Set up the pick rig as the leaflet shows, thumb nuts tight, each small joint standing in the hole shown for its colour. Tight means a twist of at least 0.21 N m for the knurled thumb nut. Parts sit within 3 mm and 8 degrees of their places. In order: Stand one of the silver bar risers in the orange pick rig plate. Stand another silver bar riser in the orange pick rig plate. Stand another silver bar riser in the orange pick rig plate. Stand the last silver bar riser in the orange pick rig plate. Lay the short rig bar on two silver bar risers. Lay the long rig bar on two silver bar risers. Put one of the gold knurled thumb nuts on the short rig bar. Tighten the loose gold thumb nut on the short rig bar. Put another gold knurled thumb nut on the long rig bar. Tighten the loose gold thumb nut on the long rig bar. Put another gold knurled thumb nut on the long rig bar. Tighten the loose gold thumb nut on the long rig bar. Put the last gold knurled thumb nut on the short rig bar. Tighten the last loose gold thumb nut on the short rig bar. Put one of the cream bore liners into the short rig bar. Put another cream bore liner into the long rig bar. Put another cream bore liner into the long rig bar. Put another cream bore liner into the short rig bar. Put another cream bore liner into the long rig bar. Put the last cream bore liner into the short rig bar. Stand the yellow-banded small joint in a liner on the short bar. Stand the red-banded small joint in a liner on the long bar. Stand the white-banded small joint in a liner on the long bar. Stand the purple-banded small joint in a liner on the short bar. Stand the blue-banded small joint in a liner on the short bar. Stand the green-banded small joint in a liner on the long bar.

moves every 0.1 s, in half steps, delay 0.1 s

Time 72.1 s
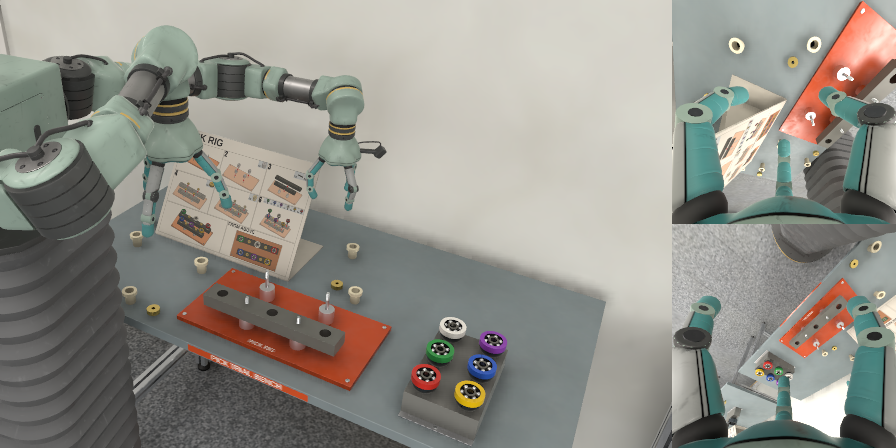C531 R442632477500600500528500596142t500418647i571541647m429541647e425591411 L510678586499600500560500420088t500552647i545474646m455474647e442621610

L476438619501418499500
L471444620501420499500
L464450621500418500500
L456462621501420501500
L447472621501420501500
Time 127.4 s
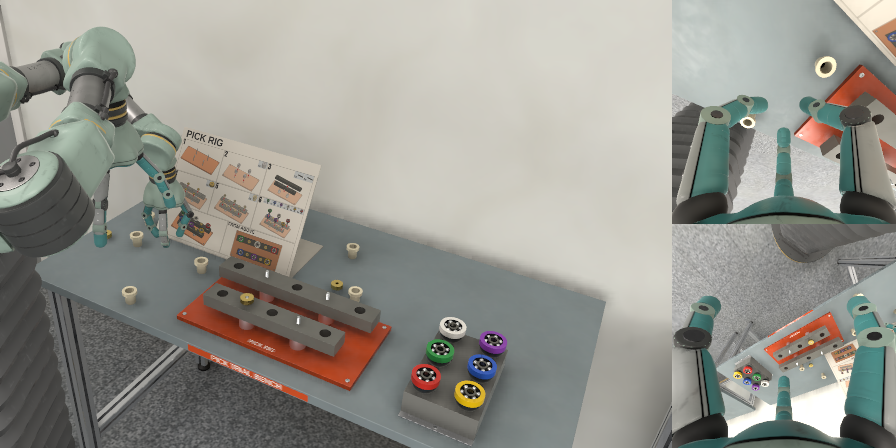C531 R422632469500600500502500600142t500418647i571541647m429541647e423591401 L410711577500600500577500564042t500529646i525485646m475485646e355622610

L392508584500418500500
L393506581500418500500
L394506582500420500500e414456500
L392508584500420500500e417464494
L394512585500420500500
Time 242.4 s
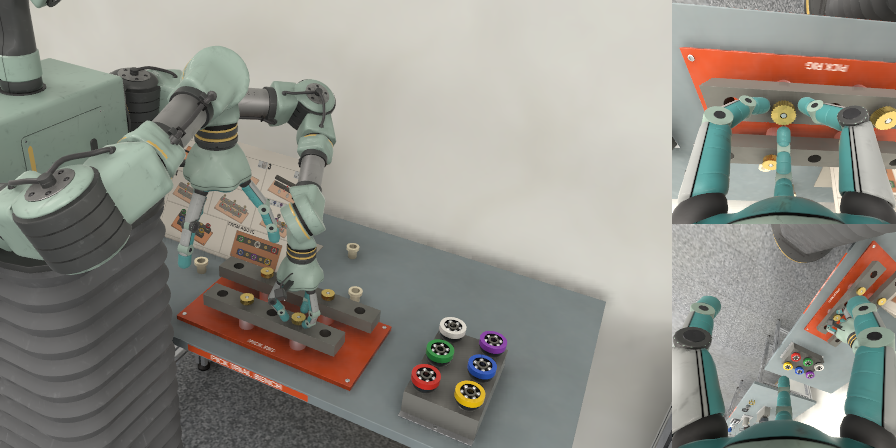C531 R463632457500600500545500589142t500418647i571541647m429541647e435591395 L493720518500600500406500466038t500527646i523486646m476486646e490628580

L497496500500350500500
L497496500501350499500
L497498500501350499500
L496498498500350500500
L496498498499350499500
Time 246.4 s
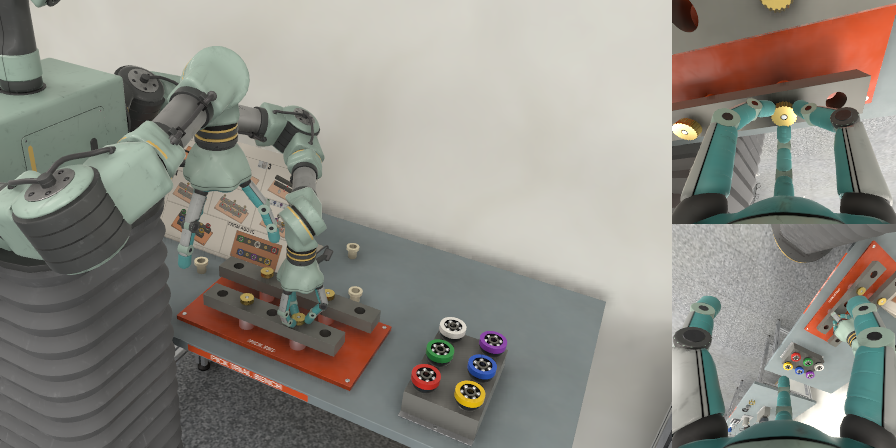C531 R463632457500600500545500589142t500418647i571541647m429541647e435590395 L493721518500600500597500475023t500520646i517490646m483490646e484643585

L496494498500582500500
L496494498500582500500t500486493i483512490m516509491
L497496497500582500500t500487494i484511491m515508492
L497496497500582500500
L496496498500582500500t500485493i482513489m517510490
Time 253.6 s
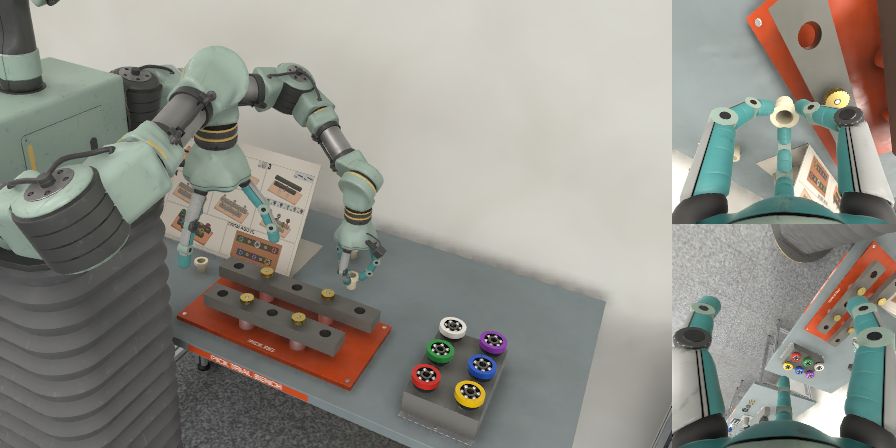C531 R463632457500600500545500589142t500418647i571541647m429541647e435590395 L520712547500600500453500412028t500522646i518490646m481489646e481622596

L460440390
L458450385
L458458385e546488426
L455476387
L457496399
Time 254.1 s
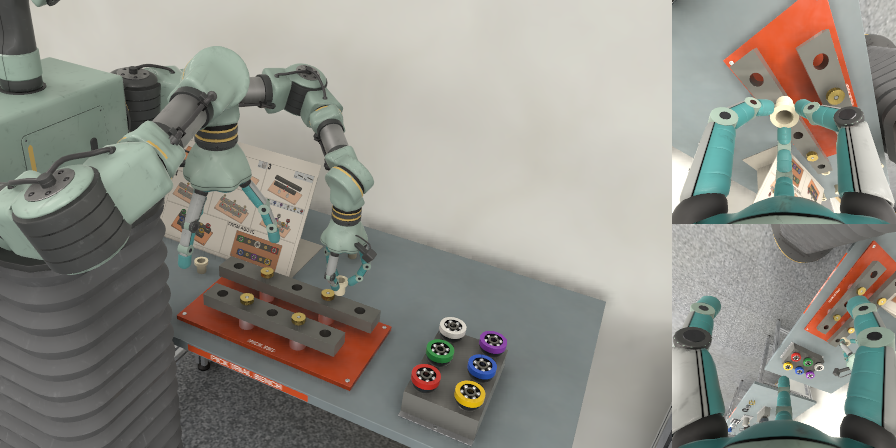C531 R463632457500600500545500589142t500418647i571541647m429541647e435591395 L512701523500600500453500412028t500522646i518490646m481489646e490620584

L467520428
L481534458
L489530485
hold
hold
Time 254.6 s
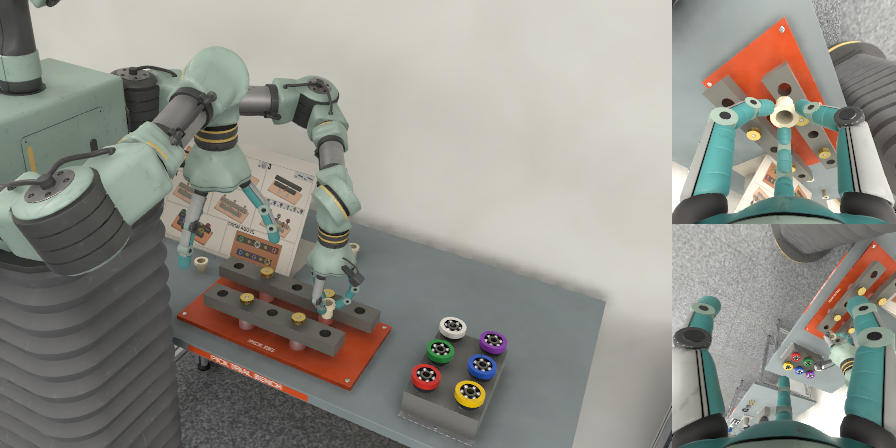C531 R463632457500600500545500589142t500418647i571541647m429541647e435590395 L508705510499600500453500412028t500522646i518490646m481489646e493623575

hold
hold
L499496499
hold
hold
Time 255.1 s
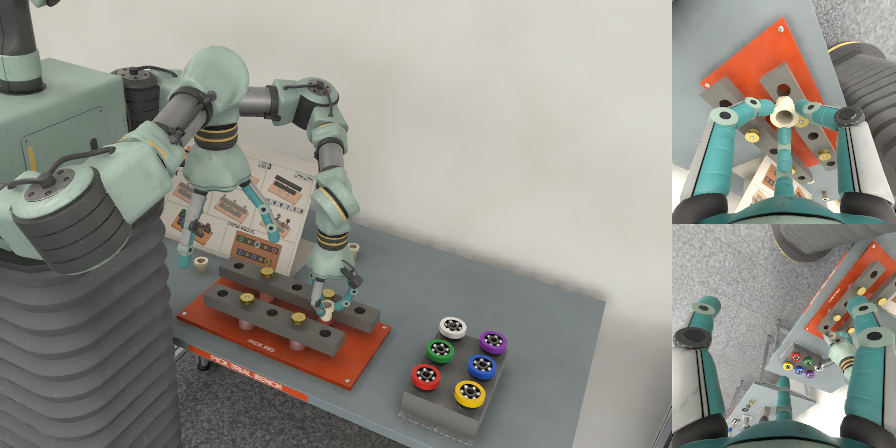C531 R463632457500600500545500589142t500418647i571541647m429541647e435590395 L507706510500600500453500412028t500522646i518490646m481489646e493623575

hold
L497508500
L499522501
L499536501
L499540501
L497536500
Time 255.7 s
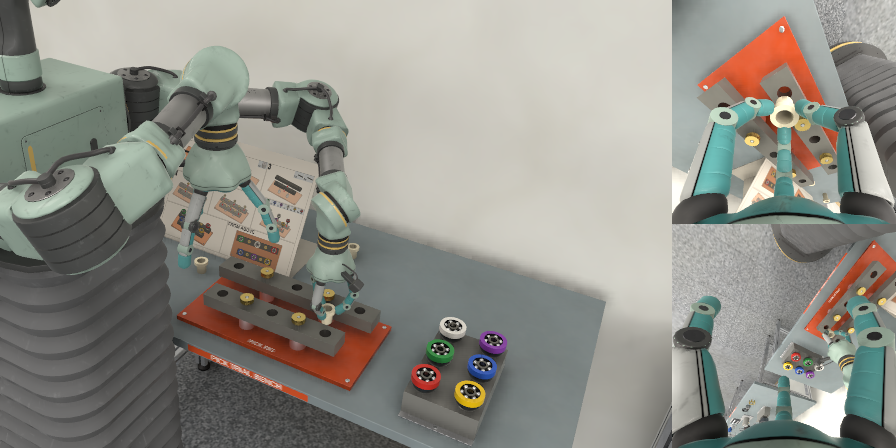C531 R463632457500600500545500589142t500418647i571541647m429541647e435590395 L508709511500600500453500412028t500522646i518490646m481489646e493625575

L497530500
L496524498
L496518498
L496516498
L497514500
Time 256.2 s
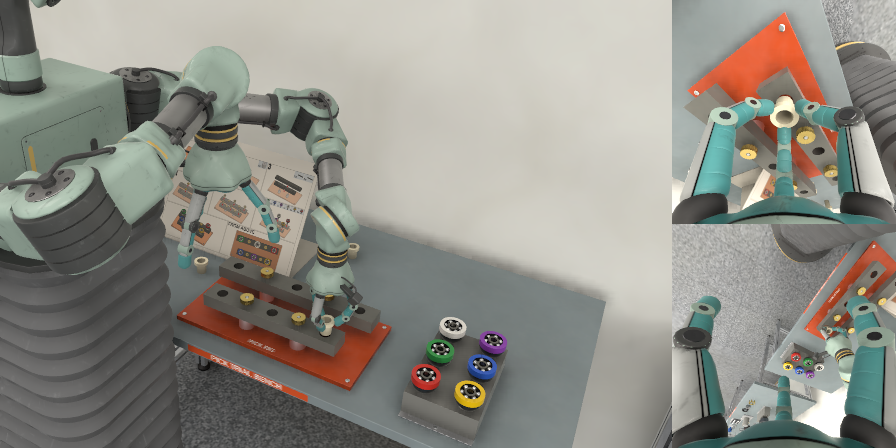C531 R463632457500600500545500589142t500418647i571541647m429541647e435590395 L508717511499600500453500412028t500522646i518490646m481489646e493630574

hold
hold
L497498500
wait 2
L499506499
L499514499
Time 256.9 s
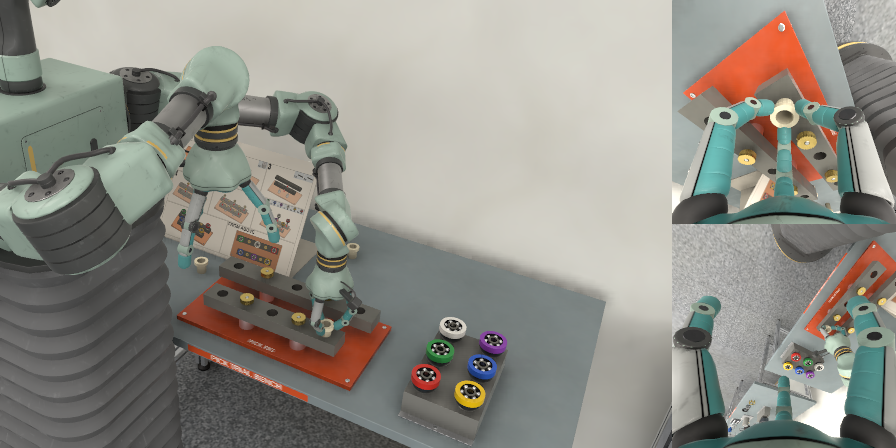C531 R463632457500600500545500589142t500418647i571541647m429541647e435590395 L508719511500600500453500412028t500522646i518490646m481489646e493631573

L497516500
L497512500t500493498i491505496m510504496
L497506500t500498499i497502499m503501499
Lt500501500i501500500m499500500
Lt500502500i502499500m498499500
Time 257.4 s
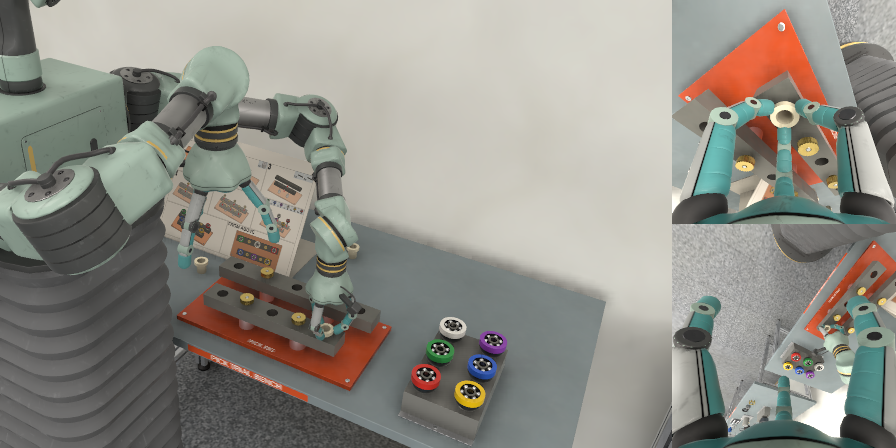C531 R463632457500600500545500589142t500418647i571541647m429541647e435590395 L508722511499600500453500412029t500523646i519490646m480489646e493632573

L497496500t500503500i503498500m497498500
L497478500t500503500i503498500
L498454504500506500500t500503500i503498500m497498500
L499428528500524500500t500504500i505497500m496497500
L498418558500548500500t500504500
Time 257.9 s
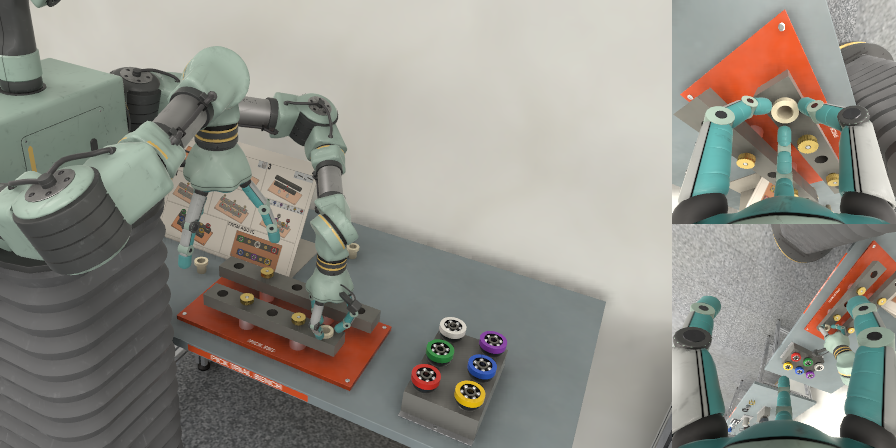C531 R463632457500600500545500589142t500418647i571541647m429541647e435590395 L508719511499600500453500412036t500527646i522488646m477487646e493631573

L498418591500566500500i504497501m497498501
L499424609500576500500
L501434620500576500500
L502444625500570500500
L505458628500560500500
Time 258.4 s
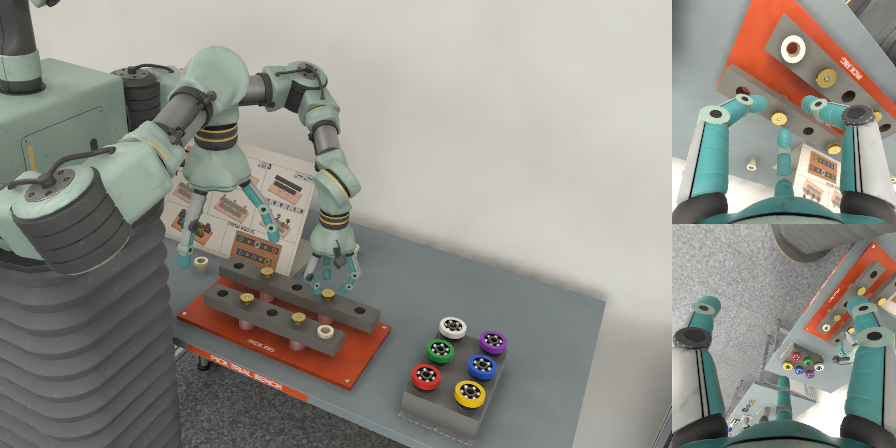C531 R463632457500600500545500589142t500418647i571541647m429541647e435590395 L508702532500600500416500446046t500531646i527484647m473485647e482617596

L506468629501548501500
L507480633503534500500
L507488633
L507496636501502499500
L506504635500488500500
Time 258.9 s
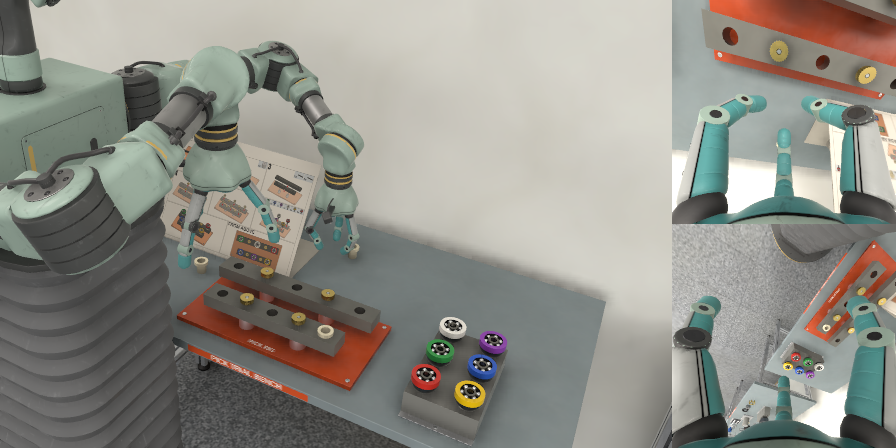C531 R463632457500600500545500589142t500418647i571541647m429541647e435591395 L510697558500600500404500472046t500531646i527484647m473485647e468615610

L509512635500470500500
L513522631500452500500
L523534624501436499500
L534546618503424500500
L545556610503420500500
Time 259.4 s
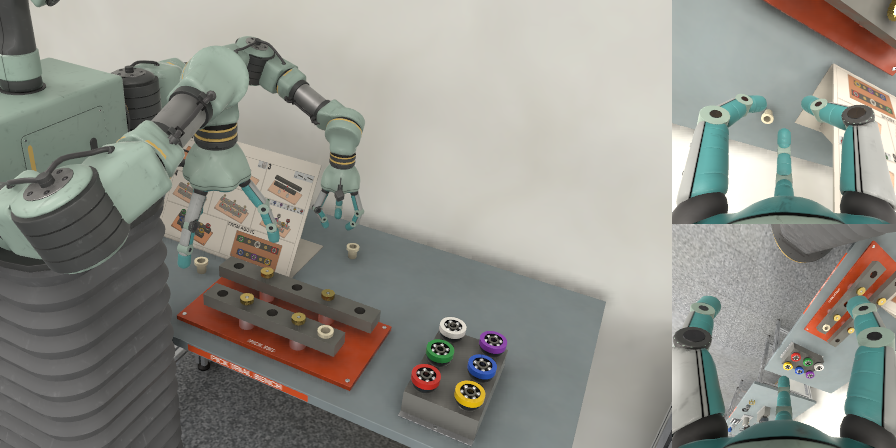C531 R463632457500600500545500589142t500418647i571541647m429541647e435591395 L514702589500600499417500445046t500531646i527484647m473485647e455617619

L552564602500420500500
L552572588501428499500
L545580570501440499500e569524448
L529574544501462499500e562526449
L513562520
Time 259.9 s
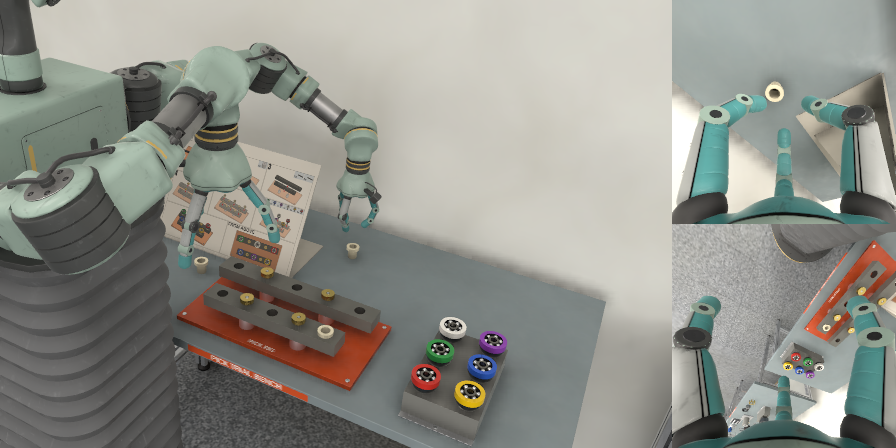C531 R463632457500600500545500589142t500418647i571541647m429541647e435591395 L524718609499600500457499410046t500531646i527484647m473485647e467620611

L501536504
L496516498501500499500
hold
L496496498
hold
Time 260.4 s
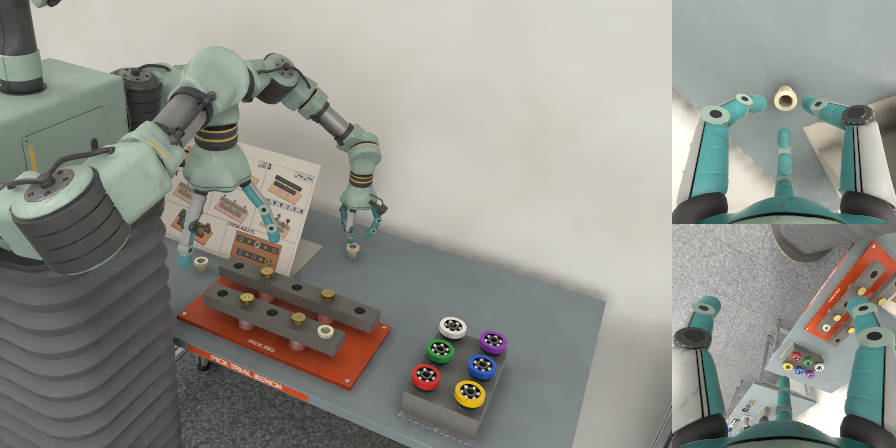C531 R463632457500600500545500589142t500418647i571541647m429541647e435591395 L526725611499600500461500408046t500531646i527484647m473485647e469622609

hold
hold
L496510498
L493524498
L492538497
L493540495500500497500t500497501i496502500m504502500
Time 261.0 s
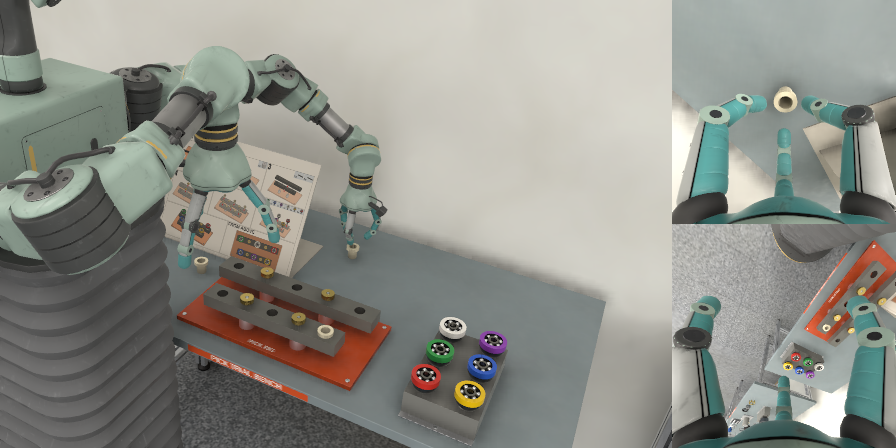C531 R463632457500600500545500589142t500418647i571541647m429541647e435591395 L526727611499600500461500408046t500531646i527484647m473485647e470623608

L494536497t500489501i490506500m510506500
L496528498t500489500
L497516500t500497498i495503498m505503498
L499506499500500500500t500494497i491505496m510505496
L496500498t500490495i486508493m515508492
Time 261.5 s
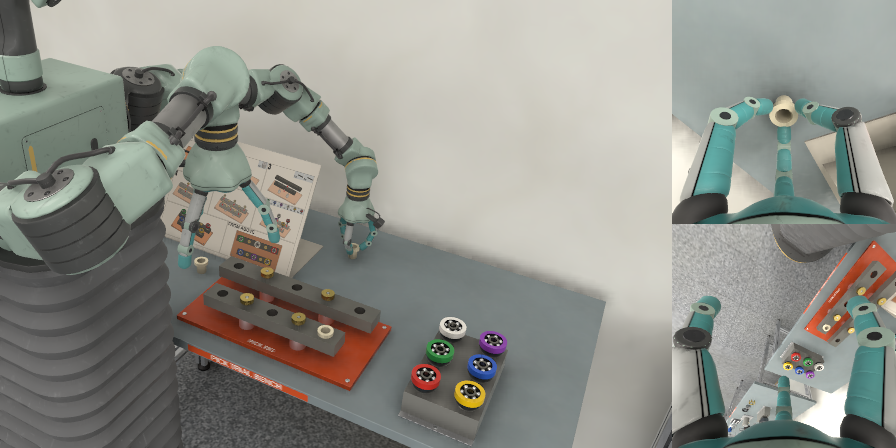C531 R463632457500600500545500589142t500418647i571541647m429541647e435591395 L525734611501600500461500408030t500523647i520488647m480489647e472628605

Lm514508494
hold
L496494498
L496476498
L496456496
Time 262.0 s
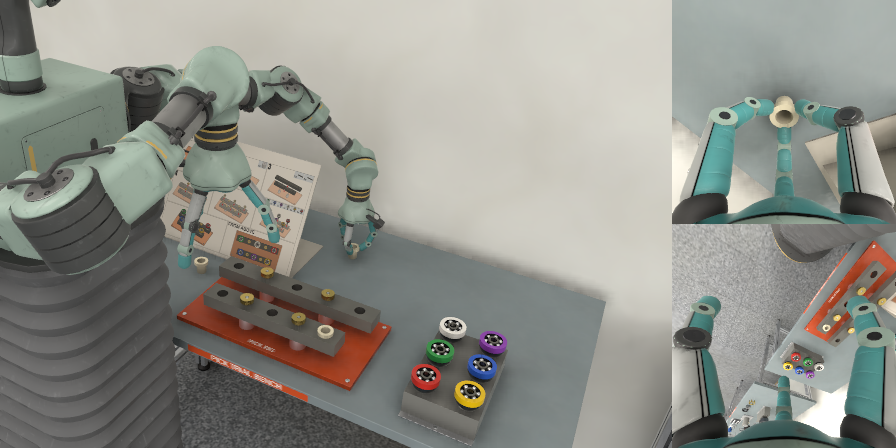C531 R463632457500600500545500589142t500418647i571541647m429541647e435591395 L525734611500600500461500408028t500522646i519489646m481490646e472628605

L497432476
L498422448
L497422416
L498430397
L499438385
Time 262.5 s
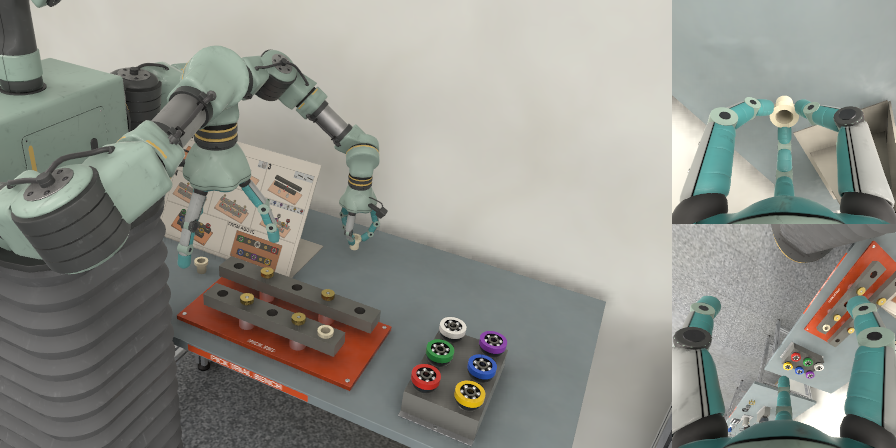C531 R463632457500600500545500589142t500418647i571541647m429541647e435591395 L525720599501600500461500408028t500522646i519489646m481490646e468620610

L500444381
L499448380
L498452378e540482467
L498454378
L499456377500498500500
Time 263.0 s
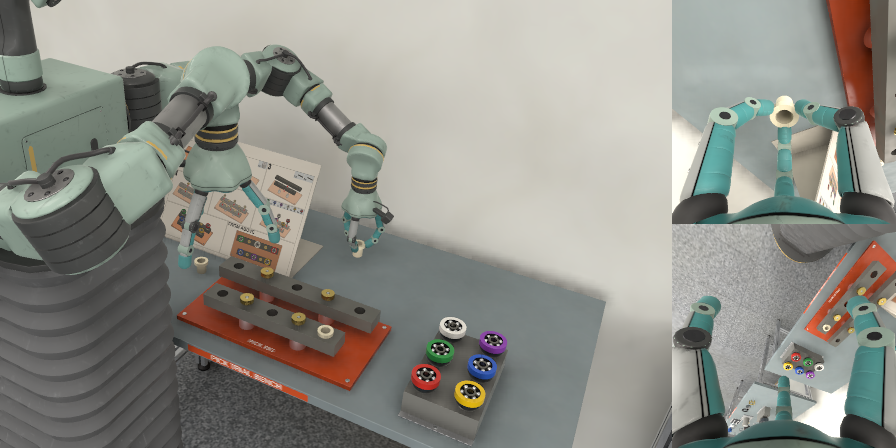C531 R463632457500600500545500589142t500418647i571541647m429541647e435591395 L526710576500600500461500408028t500522646i519489646m481490646e471617608

L498458375
L498458375
L496462377
L499466377
L499480380
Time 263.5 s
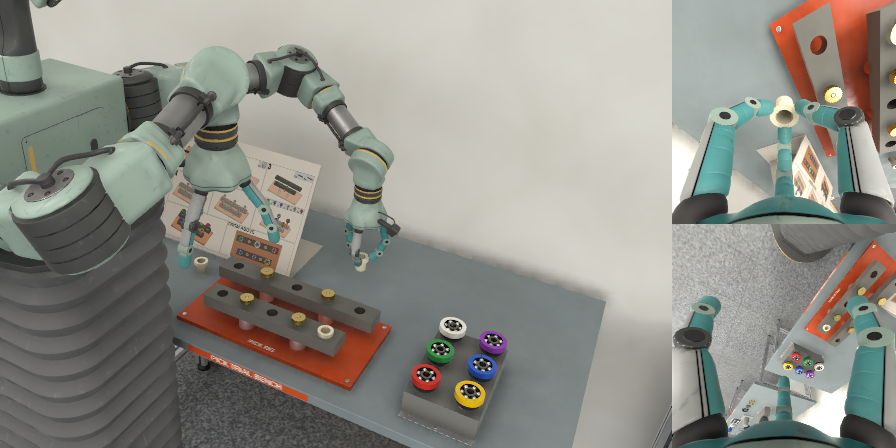C531 R463632457500600500545500589142t500418647i571541647m429541647e435591395 L526701547500600500462501407028t500522646i519489646m481490646e483613595

L498498391
L497520422
L498534456
L497528484
hold
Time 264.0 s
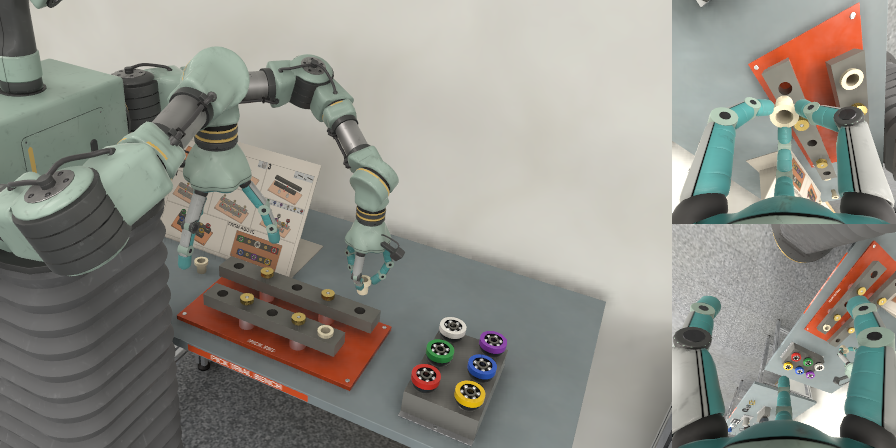C531 R463632457500600500545500589142t500418647i571541647m429541647e435591395 L527705531500600501462501408028t500522646i519489646m481490646e490615583

L497500500
hold
hold
Lt500491497i488508494m514507493
hold
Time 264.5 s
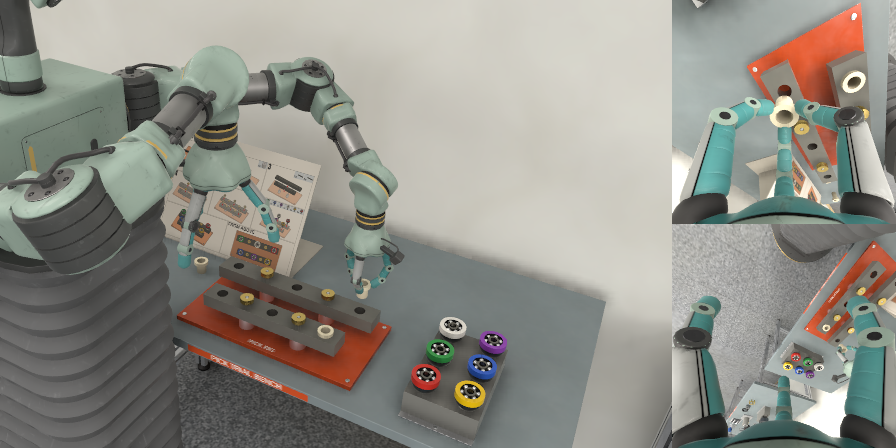C531 R463632457500600500545500589142t500418647i571541647m429541647e435591395 L527706531500600500462500407028t500522646i519489646m481490646e490615583

hold
hold
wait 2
L496508501
L496522501
L496534501
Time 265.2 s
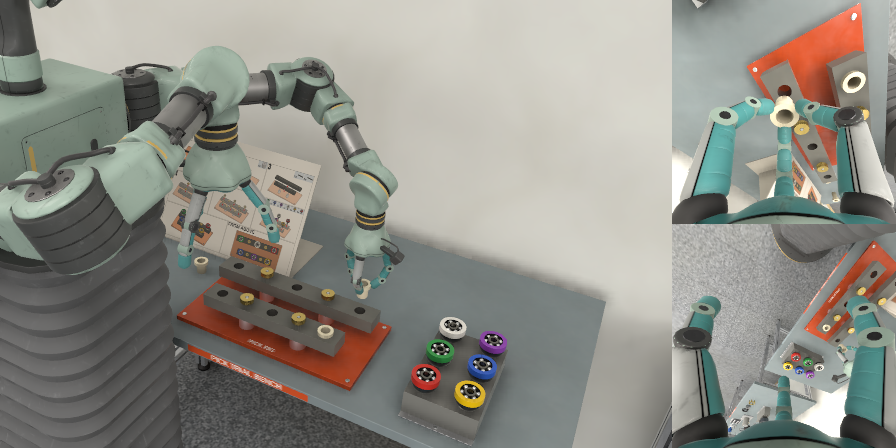C531 R463632457500600500545500589142t500418647i571541647m429541647e435591395 L527707531500600500462500407028t500523646i519490646m481490646e490616583

L496538501
L494536500
L494530500
L496522498
L497516500
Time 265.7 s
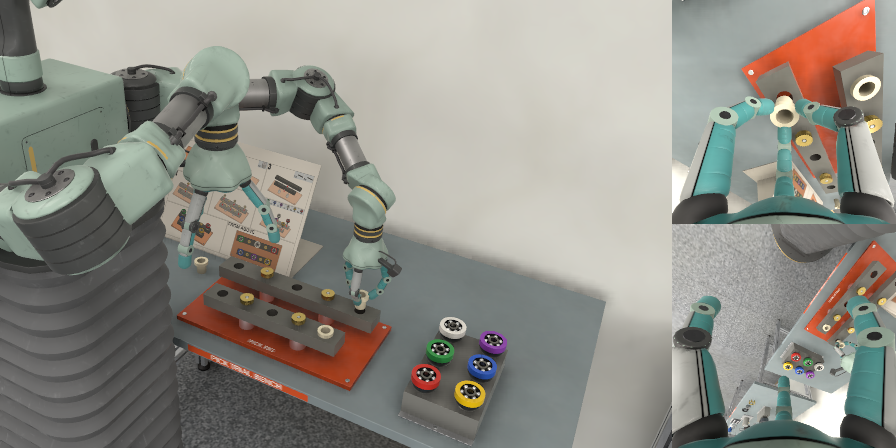C531 R463632457500600500545500589142t500418647i571541647m429541647e435591395 L526715531500600500462500407028t500523646i519490646m481490646e491620581

L497516500
L497514500
L497510500
hold
Lt500490496m513508494
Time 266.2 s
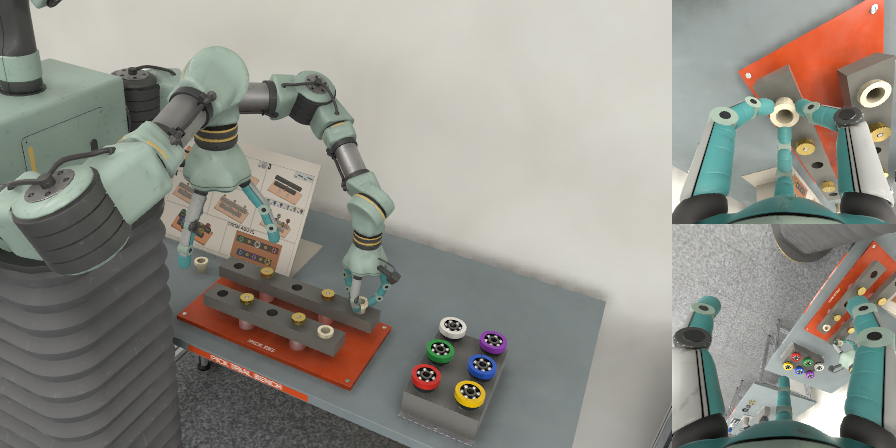C531 R463632457500600500545500589142t500418647i571541647m429541647e435591395 L526718531500600500462500408028t500523646i519490646m481490646e491622580

hold
hold
hold
L496506498
L496512498
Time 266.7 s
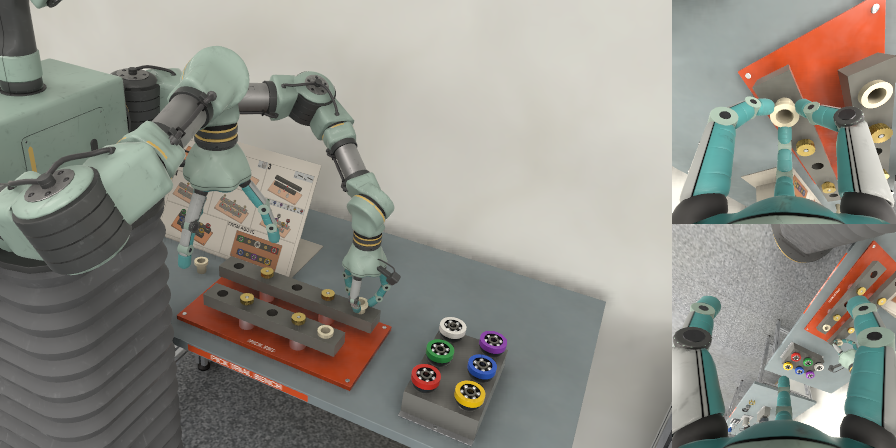C531 R463632457500600500545500589142t500418647i571541647m429541647e435591395 L526719531500600500462500407028t500523646i519490646m481490646e491622580

L496516498
L497510500t500492497i490505496m510506496
L497506500t500497499i497502499m503502499
Lt500501500i501500500m499500500
Lt500502500i502499500m498499500
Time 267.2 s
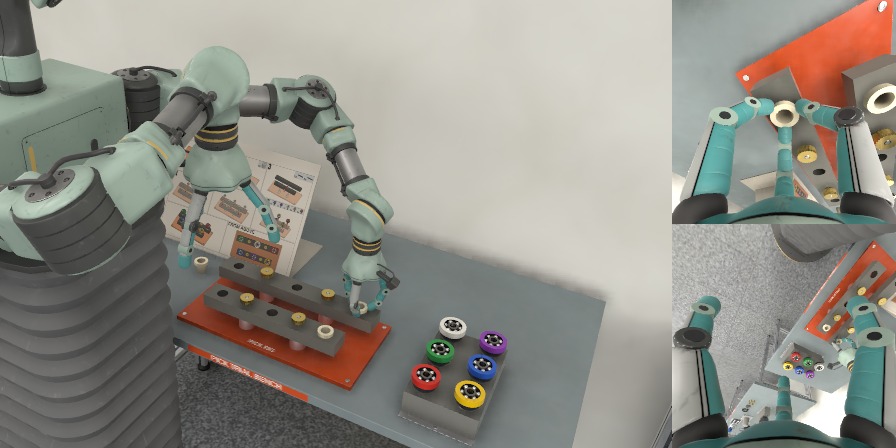C531 R463632457500600500545500589142t500418647i571541647m429541647e435591395 L526722531500600500462500407029t500524646i520490646m480490646e491624580

L497496500500498500500t500503500i503498500m497498500
L497482500t500503500i503498500m497498500
L497464500500496500500t500503500m497498500
L496440498500494500500i502498500m497498500
L496428498500494500500t500503500i504497500m496497500
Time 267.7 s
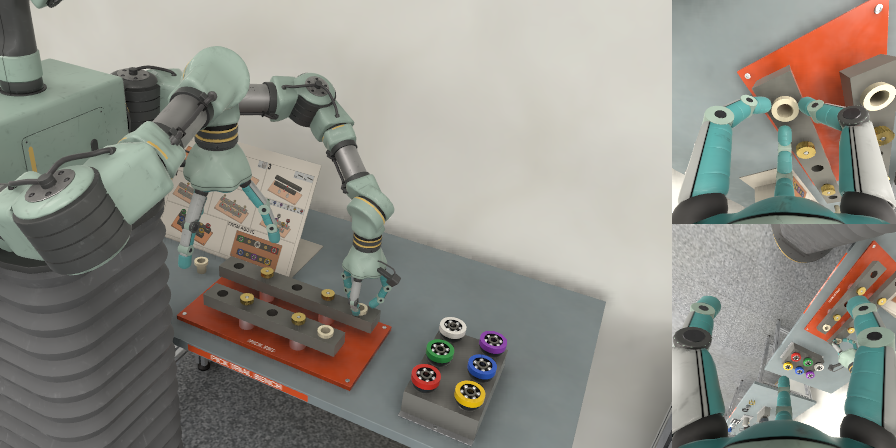C531 R463632457500600500545500589142t500418647i571541647m429541647e435591395 L526717531500600500464500407038t500528646i523487646m477488646e491622581

L497428500500494500500t500503500m496497500e497462511
L497442500500496500500e500466503
L497464500500496500500e501480499
L496482498t500501500
hold
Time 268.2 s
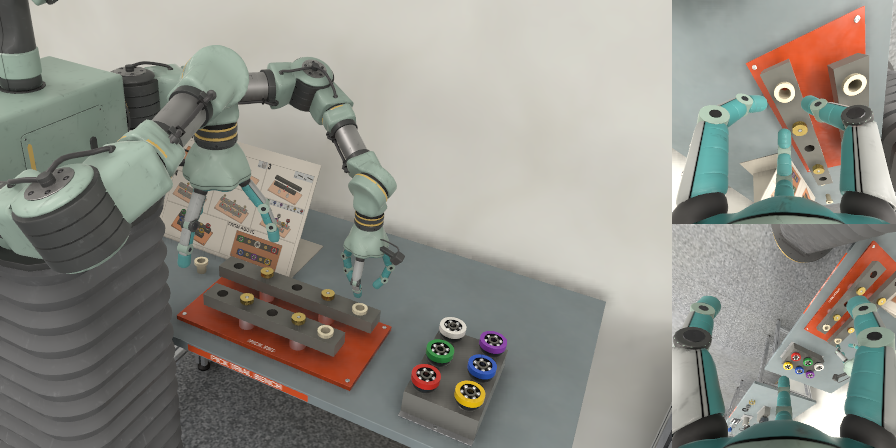C531 R463632457500600500545500589142t500418647i571541647m429541647e435590395 L526707531500600500467500406046t500531646i527485646m473485646e490615583

hold
hold
B500499501
B499495507
B498485520
B496474536
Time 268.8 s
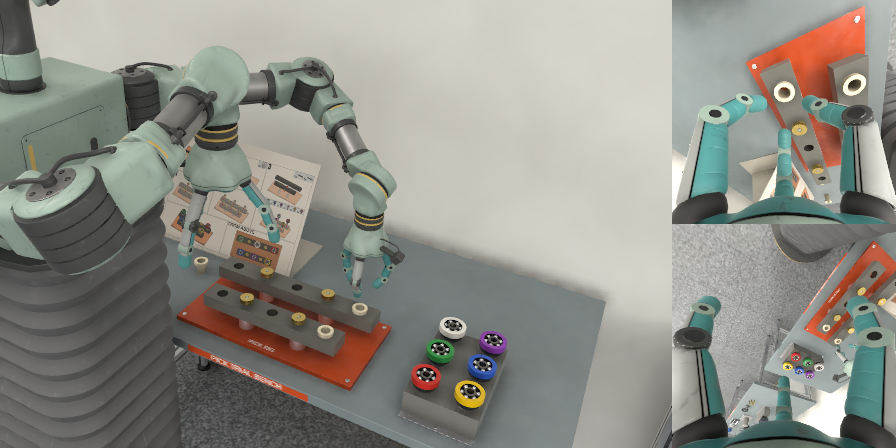C531 R463632457500600500544500590142t500418647i571541647m429541647e436590394 L525707532500600500468500405046t500532646i527485646m473485646e487615584

B496463551
B495454562
B495446571
B494442578
B494441581
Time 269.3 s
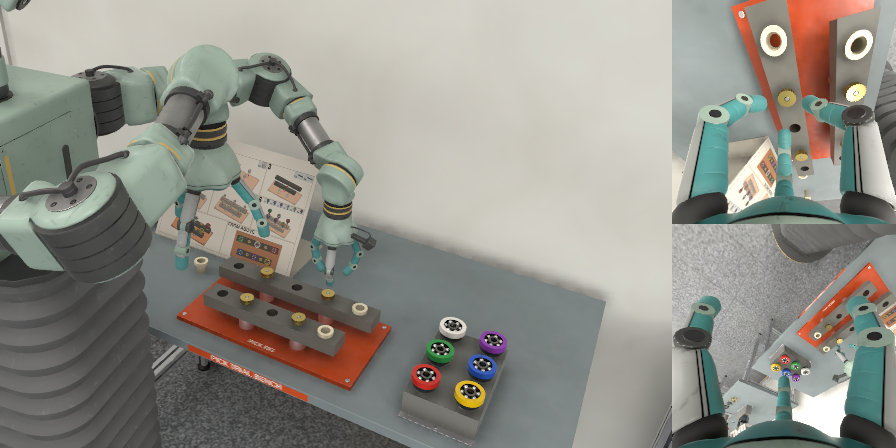C531 R459632456500600500528500596142t500418647i571541647m429541647e442591389 L507706541500600500485500401046t500532646i527485646m473485646e463615586

L501500501 B495442580
B495445575
B495450568
B495458557
B496467545
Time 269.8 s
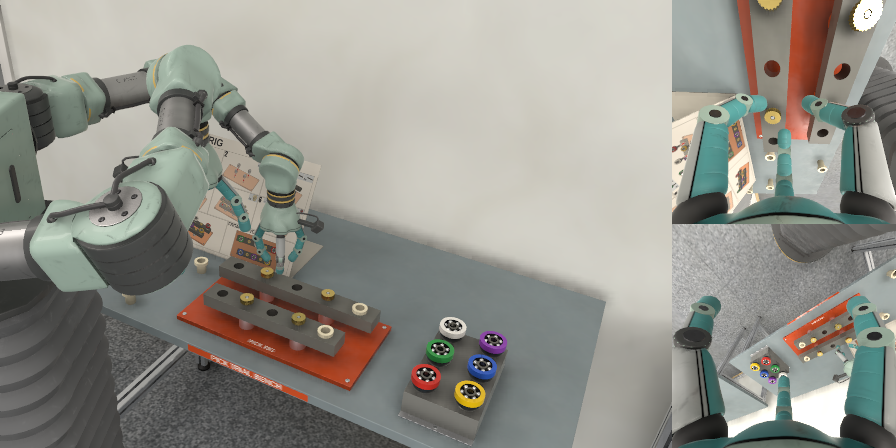C531 R453632455500600500502500600142t500418647i571541647m429541647e454590387 L478707549500600500511500401046t500532646i527485646m473485646e423616581

B497478530
B498489515
hold
hold
hold
